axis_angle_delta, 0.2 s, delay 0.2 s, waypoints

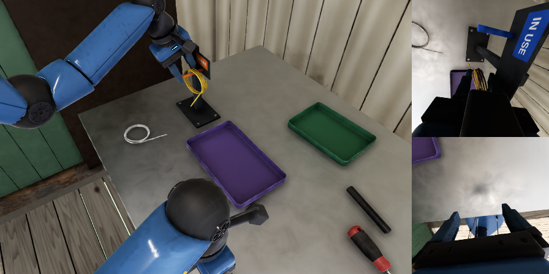R 520 77 981, 4 9 -100, 36 -93 -7, 94. L 573 575 1038, 32 11 -94, 88 32 34, 38. Base. Camera 491 -125 1521, 13 68 -73, 98 -21 -3

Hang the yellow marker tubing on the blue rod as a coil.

right position: 0.0 0.0 0.0
left position: 0.0 0.0 0.0; rotation: -0.04 -0.05 1.00 0.5; gripper: 0.0
